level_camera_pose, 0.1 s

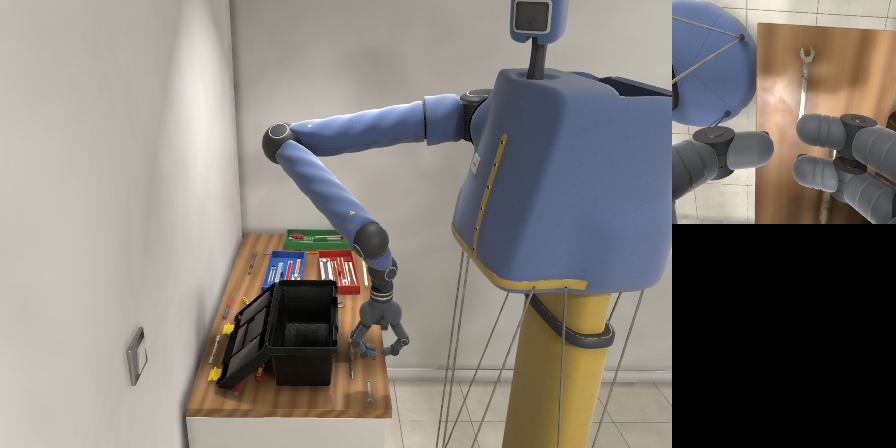R 129 947 1323, 1 100 0, -100 1 0, 13, tips 0 -18 158, 15 17 160, -15 17 160. Base. Camera 1061, 1 39 92, 100 -1 0
R532737581501600500400501500013t500500500i500500500m500500500 B500500500

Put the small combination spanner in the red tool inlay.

R531748581500600499400500499014
